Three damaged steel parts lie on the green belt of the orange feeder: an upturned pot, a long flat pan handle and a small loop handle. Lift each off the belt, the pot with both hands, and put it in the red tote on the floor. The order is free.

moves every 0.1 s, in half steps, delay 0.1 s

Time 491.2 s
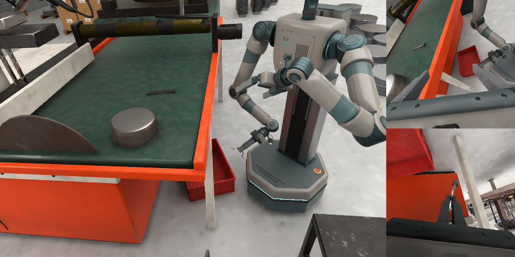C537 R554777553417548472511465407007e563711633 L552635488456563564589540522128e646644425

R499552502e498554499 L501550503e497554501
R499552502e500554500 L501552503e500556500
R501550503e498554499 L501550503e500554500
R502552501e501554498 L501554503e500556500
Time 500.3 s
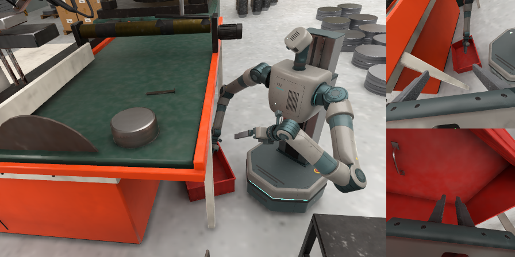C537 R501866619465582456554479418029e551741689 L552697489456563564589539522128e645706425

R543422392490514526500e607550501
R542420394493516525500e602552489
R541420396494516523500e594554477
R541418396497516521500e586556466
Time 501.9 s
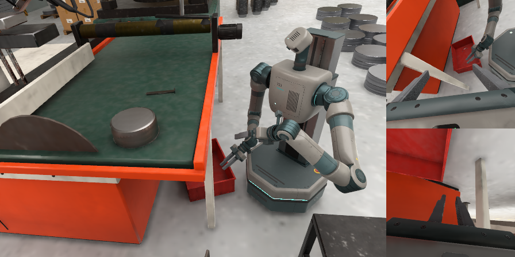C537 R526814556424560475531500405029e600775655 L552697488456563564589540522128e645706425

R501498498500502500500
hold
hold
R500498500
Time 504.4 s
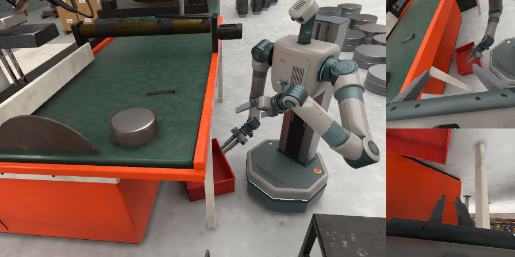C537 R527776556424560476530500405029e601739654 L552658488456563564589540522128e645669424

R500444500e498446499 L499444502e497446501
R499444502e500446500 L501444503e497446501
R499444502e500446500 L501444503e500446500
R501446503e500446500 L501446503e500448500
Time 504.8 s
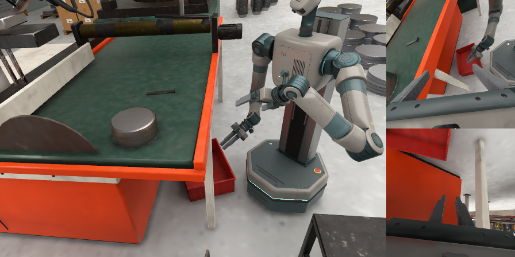C537 R526766556424560476530500405029e601730654 L552649488456563564589539522128e645660424

R502444501e498446499 L501442503e500446500
R502444501e498446499 L501444503e499446502
R500444500e498446499 L501444503e500446500
R499444502e500446500 L501444503e499446502
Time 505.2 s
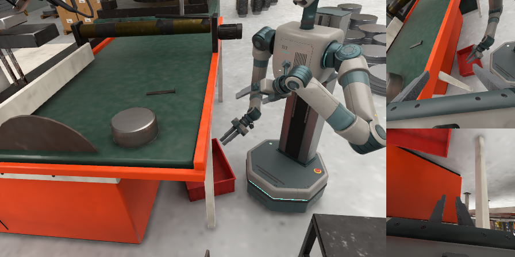C537 R527757556424560476530500405029e601721654 L552640488456563564589540522128e645651424

R499446502e500446500 L501444503e500448500
R502444501e500446500 L501442503e497446501
R502446501e498446499 L501444503e499448502
R502444501e498446499 L501444503e500446500
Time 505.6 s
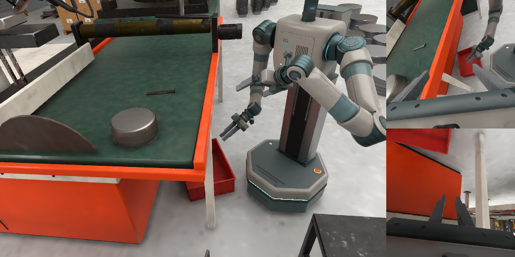C537 R527747556424560476530500405029e601709654 L552630488456563564589540522128e645640424

R499444502e498446499 L501444503e500446500
R499444502e500446500 L501444503e500446500
R499444502e500446500 L501444503e500448500
R502444501e500446500 L501444503e499446502
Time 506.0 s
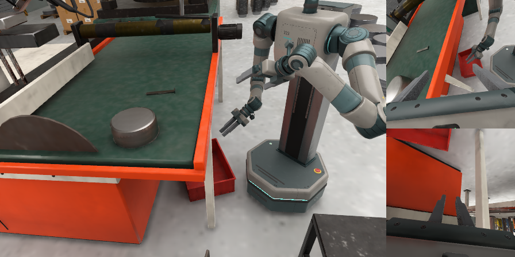C537 R526738556424560476530500405029e601700654 L552621488456563564589540522128e645631424

R502442501e498446499 L501442503e499446502
R502444501e498446499 L501444503e500446500
R499446502e498446499 L501446503e500448500
R499444502e498446499 L501444503e500446500
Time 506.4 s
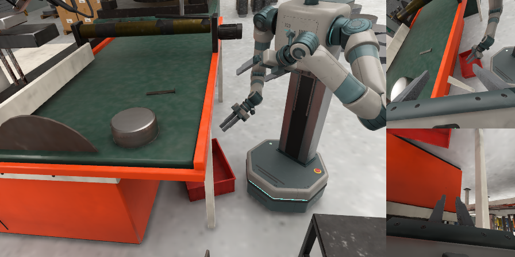C537 R527730556424560476530500405029e601693654 L552613488456563564589540522128e645624424

R499444502e498446499 L501444503e499446502
R502444501e500446500 L501444503e499446502
R502448501e500446500 L501448503e500450500
R502454501e500446500 L501454503e502454501
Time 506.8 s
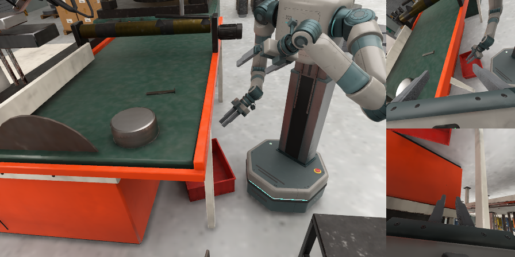C537 R526720556424560476530500405029e601682654 L552603488456563564589540522128e645613424

R501462503e498452499 L501462503e504460502
R501472503e498464499 L501470503e502470501
R499480502e498478499 L501478503e500480500
hold
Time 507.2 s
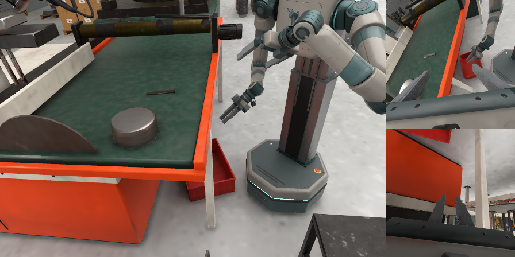C537 R527715556424560476530500405029e601676654 L552598488456563564589539522128e645608425

hold
hold
hold
R502494501 L501494503
R502484501e498486499 L501484503e500488500
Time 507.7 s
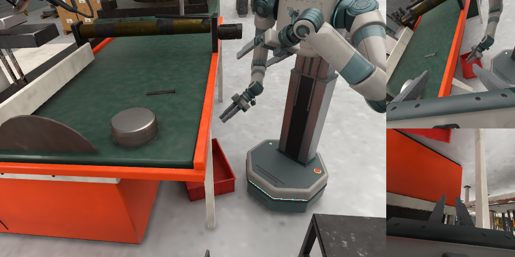C537 R526714556424560476530500405029e601675654 L552597488456563564589540522128e645606425

R502470501e498470499 L501468503e500472500
R501452503e498454499 L501450503e500454500
R501438503e500448500 L503438503e496444500
R501432503e500446500 L501432503e494438499
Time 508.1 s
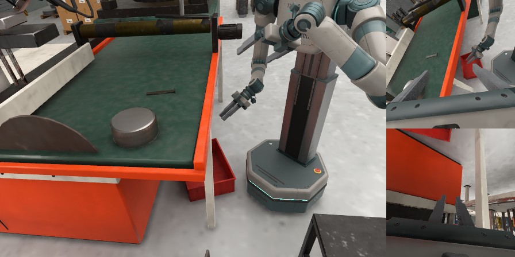C537 R526709555424560476530500405029e601671654 L552592488456563564589540522128e645602425

R501436503e498446499 L501436503e496442500
R501440503e498446499 L501438503e497444501
R499444502e498446499 L501444503e500446500
R500444500e499446497 L501444503e500446500
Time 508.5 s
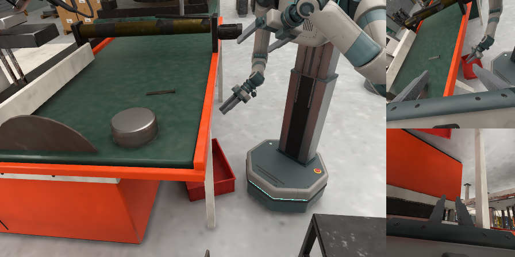C537 R526699556424560476530500405029e601662654 L552581488456563564589540522128e645592424

R500446500e499446497 L501446503e500446500
R502444501e498446499 L501444503e500446500
R501450503e498446499 L501450503e502450501
R501462503e498452499 L501462503e504460502
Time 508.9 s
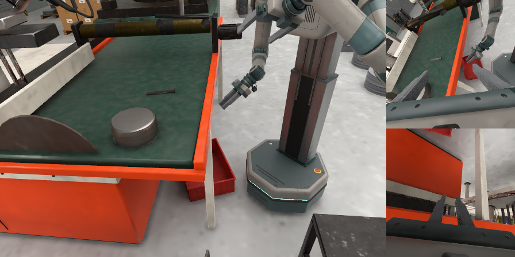C537 R526690555424560476530500405029e601653654 L552572488456563564589540522128e645583424

hold
hold
L501496503
hold
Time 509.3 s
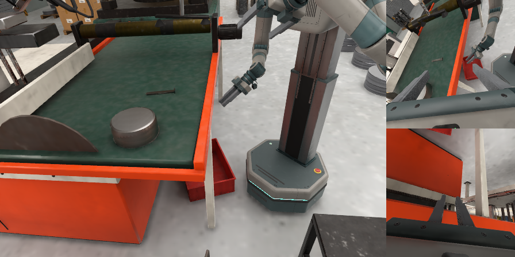C537 R526686556424560476530500405029e601647654 L552569488456563564589539522128e645578425

hold
hold
R515482482504500491505
R526466463510502483510
R528434444513504477500
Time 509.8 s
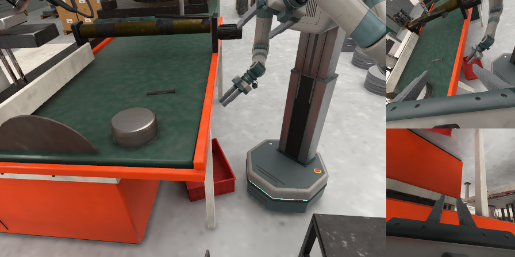C537 R527685554425562476530500405039e601647653 L552569488456563564589540522128e645578425

R520410437511504476506e487528375
R501390439506502481500e469522374
R483382446502500486505e454516378
R460382453500498491500e439508384
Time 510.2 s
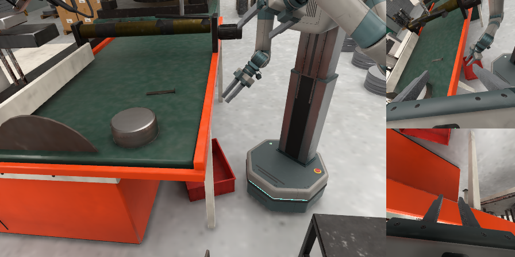C537 R530671544433572482529502404050e600651635 L552569488456563564589540522128e645578425

R441388456499496493505e423502390
R418406458499494493500e404494397
R402430460499492488505e392486409
R386460466502492486500e386480426
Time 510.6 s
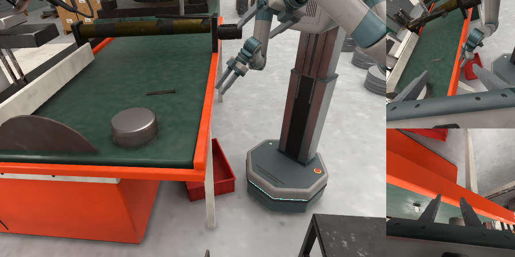C537 R517652535438575479532500405060e584652613 L552569488456563564589540522128e645578425

R376486472503492484500e388474442
R371506489506496483500
R369514504506500483500
R370516524505504485500
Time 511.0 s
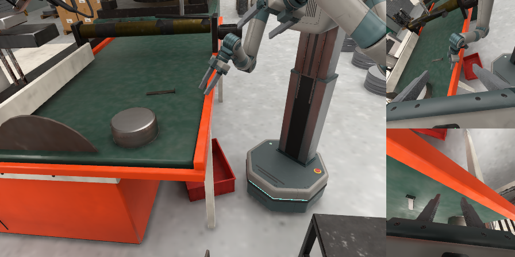C537 R496652532446582480534500406060e566647605 L552569488456563564589540522128e646578424

R371512538504508486500
R375504553503512488500
R378494565504516491500
R382486576503520493500
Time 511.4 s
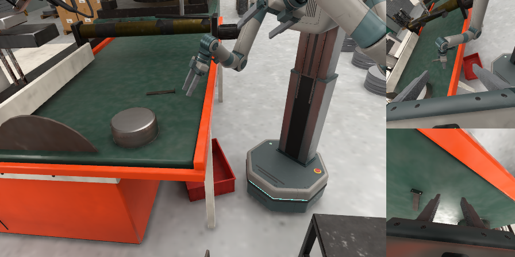C537 R477654537451586484530500405060e555643604 L552569488456563564589540522128e646578424

R388480583502522495500
R394472588500524496500
R399468590501524498500e434464520
R414466584500522500500
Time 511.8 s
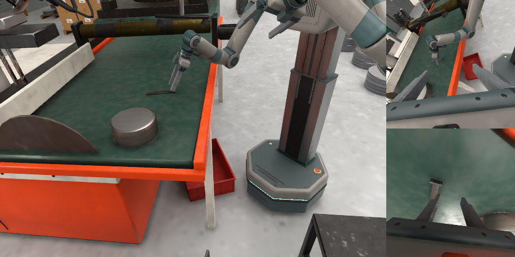C537 R458651551453588491518500402060e544638605 L552569488456563564589540522128e646578424

R429468573500520500500
R456478548
R479486526499508502500
hold
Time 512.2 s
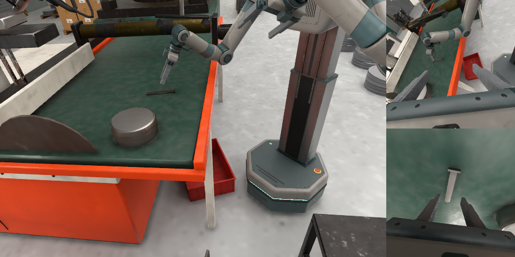C537 R447646561453588496508500400060e535633608 L552569489456563564589540522128e646578424

hold
R502498501
hold
R494514499
